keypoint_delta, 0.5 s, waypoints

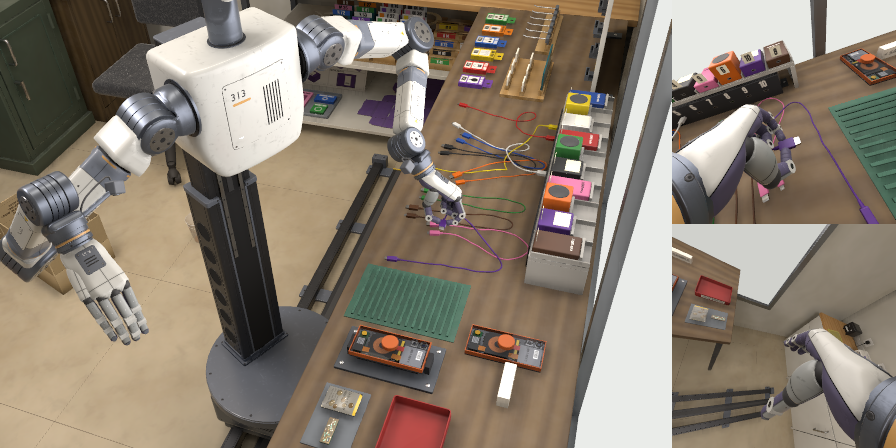R -416 865 781, 0 100 0, 67 0 -74, 96, tips 15 -12 123, 21 106 124, 4 106 125, -13 107 122, -28 104 102. L 192 1168 1292, -7 94 -35, -97 1 23, 4, tips 18 -33 106, 18 -60 108, 6 -44 64, -10 -42 57, -22 -42 52. Base. Camera 1237, -4 66 75, 100 6 0

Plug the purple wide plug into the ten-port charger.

R500500500 L541513484573501499559501531t500495498i501507495m500499498r500499499l501500499
